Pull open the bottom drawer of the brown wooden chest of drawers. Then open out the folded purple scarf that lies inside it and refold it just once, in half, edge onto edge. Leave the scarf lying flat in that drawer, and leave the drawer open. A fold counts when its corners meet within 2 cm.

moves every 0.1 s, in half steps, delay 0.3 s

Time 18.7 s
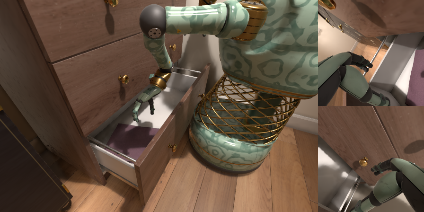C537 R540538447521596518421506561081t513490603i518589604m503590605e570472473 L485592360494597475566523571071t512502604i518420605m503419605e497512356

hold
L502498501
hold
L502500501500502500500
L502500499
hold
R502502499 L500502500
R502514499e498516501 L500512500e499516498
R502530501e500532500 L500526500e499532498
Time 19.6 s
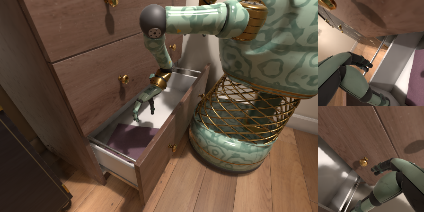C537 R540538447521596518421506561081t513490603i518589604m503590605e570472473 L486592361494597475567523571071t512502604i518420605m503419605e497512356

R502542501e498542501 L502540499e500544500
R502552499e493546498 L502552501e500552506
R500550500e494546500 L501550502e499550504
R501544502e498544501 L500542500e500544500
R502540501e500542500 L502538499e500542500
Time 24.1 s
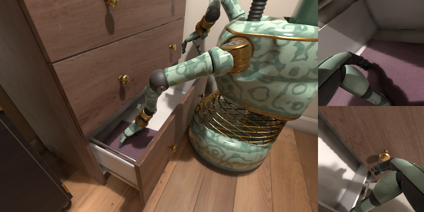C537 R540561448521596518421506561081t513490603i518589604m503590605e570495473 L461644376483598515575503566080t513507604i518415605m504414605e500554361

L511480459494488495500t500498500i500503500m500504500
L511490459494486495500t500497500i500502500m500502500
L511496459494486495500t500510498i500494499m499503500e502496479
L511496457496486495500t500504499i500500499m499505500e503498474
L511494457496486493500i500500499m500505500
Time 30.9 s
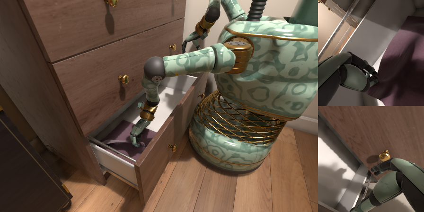C537 R540561447521596518421506561081t513490603i518589604m503590605e570495473 L478628363499599483560514578000t514460602i519451606m503455604e497542359

hold
hold
hold
hold
hold
hold
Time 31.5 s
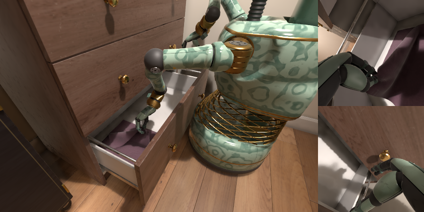C537 R540561447521596518421506561081t513490603i518589604m503590605e570495473 L481623370500597477571517569000t514460602i519451606m504455604e497540365

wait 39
L504498505
L514496527501498502500
L526492553500494506500
L537490577500492508500
L545490591505490509500
L546496595509492508500
L544502595510496505500
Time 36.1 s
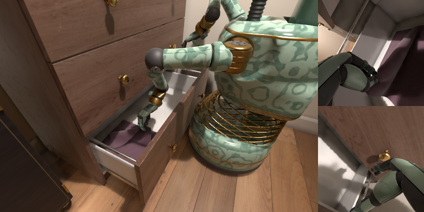C537 R540561447521596518421506561081t513490603i518589604m503590605e570495473 L484623376498597477569518570000t514460601i519451606m504455604e498541370

L546508595515498502500
L544514593520500503500
L540520586521498502500
L537526579525496499500
L533536572526490497500
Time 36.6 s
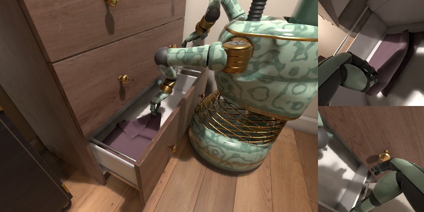C537 R540561447521596518421506561081t513490603i518589604m503590605e570495473 L497623405494599486563515576000t514460601i519451606m504455604e507548391

L529542564526486497500
L526544553526484495500
L522542546526486495500
L517536539524488495500
L515532531522490496500
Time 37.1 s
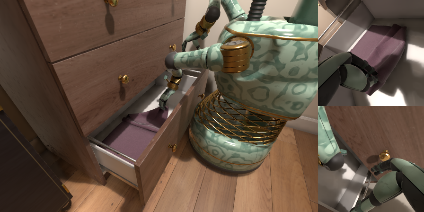C537 R540561448521596518421506561081t513490603i518589604m503590605e570495473 L506631424495600505558499582000t514460601i519451606m504455604e515554398

L514526525519492494500
L510520520515494496500t504473483
L505512511
hold
Li497527486
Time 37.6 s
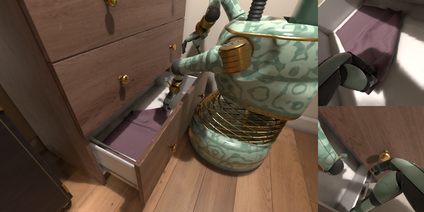C537 R540561448521596518421506561081t513490603i518589604m503590605e570495473 L511641435499596526547477585000t514460601i519451606m504455604e521562400

hold
hold
Lt504473482
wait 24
Lt503475485i497525487m500510495
Lt501489494i498515493m500503498
Lt499507501i499501498m500495500
Lt499516503i499495499m501491501
Lt499518503m501491500
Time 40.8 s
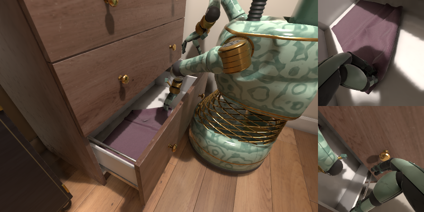C537 R540561448521596518421506561081t513490603i518589604m503590605e570495473 L511642436499596528546476585000t514460602i519450606m503455605e522562401

Lt500514502i500495500m501494500
Lt500505500m500498500
hold
L500496500t500501500i500498500m500499500
L500488500
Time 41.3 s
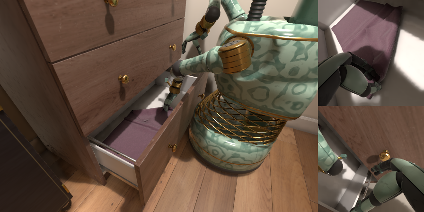C537 R540561448521596518421506561081t513490603i518589604m503590605e570495473 L511642436499596528546476585018t513476604i518446605m504445605e522562401

L500480500501498502500t500504500i500495500m500495500
L501474498t500504500
L499470496501502502500t500506500i500494500m500494500
L494470495501508502500
L487474491496520501500t500504500i500496500m500496500
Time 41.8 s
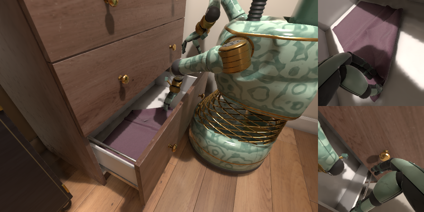C537 R540561448521596518421506561081t513490603i518589604m503590605e570495473 L511640436498596528546476585023t513478604i518443605m504443605e520561400

L479484485494538502500
L474494481492548502500
L473500479492550502500
L473502479492550502500
L474504481493550504500
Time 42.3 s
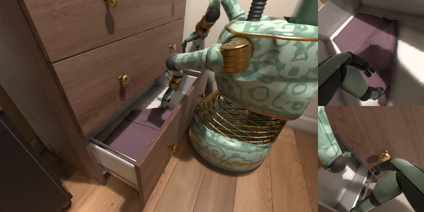C537 R540561448521596518421506561081t513490603i518589604m503590605e570495473 L508633434501596527559478577036t513484604i518436605m504436605e514554398

L475504480493552504500e481492476
L475502480493552504500
L474504481493550506500
L474504481494550508500
L475504480494550508500
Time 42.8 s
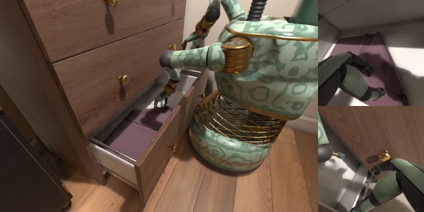C537 R540561448521596518421506561081t513490603i518589604m503590605e570494473 L501633428509598517589484542037t513485604i518436605m504436605e508550392

L475502480496550507500
L473502479496550507500
L473504479496550507500
L475504480498550509500
L475502480498550509500
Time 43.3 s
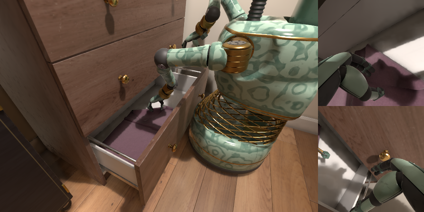C537 R540561448521596518421506561081t513490603i518589604m503590605e570494473 L493634422509599507599492491037t513485604i518436605m504436605e503545384

L476502482498546509500
L480502483500540506500
L486502487501528504500
L494500493501514502500
hold
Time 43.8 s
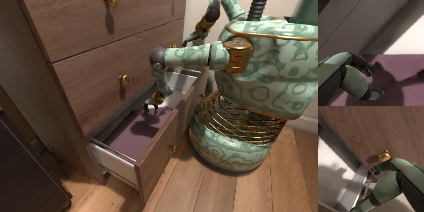C537 R540561448521596518421506561081t513490603i518589604m503590605e570494473 L487635417503600502587498451037t513485604i518436605m504436605e500544378

hold
L496512501501506502500
L492524500501514502500
L491528498499516502500
L491526498499516502500
